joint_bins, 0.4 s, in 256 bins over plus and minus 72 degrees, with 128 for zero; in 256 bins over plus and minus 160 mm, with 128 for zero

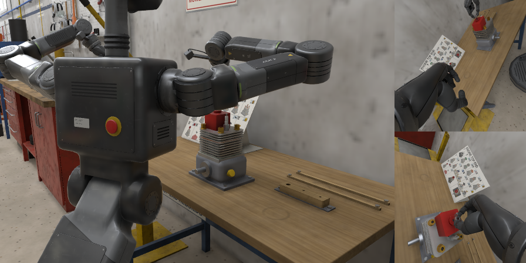R joints 110 49 -84 129 -104 81 -115, 411 -121 1045, 0 -1 -100, 96 29 0, 2, tips 16 35 124, 17 60 125, 6 45 62, -10 43 56, -22 42 50. L joints 139 76 -110 96 125 -83 -37, 412 362 1113, 0 0 -100, -50 87 1, 12, tips 17 -28 106, 17 -67 108, 6 -43 74, -10 -40 66, -21 -39 59. Torso joints 252. Base. Camera -688 -572 1233, 87 42 -24, 43 -90 -1

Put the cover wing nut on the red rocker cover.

126 128 127 130 124 127 129 0 128 128 128 128 128 128 128 128 128 128 128 128 128 128 128 128 128 128 128 128 128 128 33 128 128 128 128 128 128 128 128 128 128 128 128 128 128 128 128 128 128 128
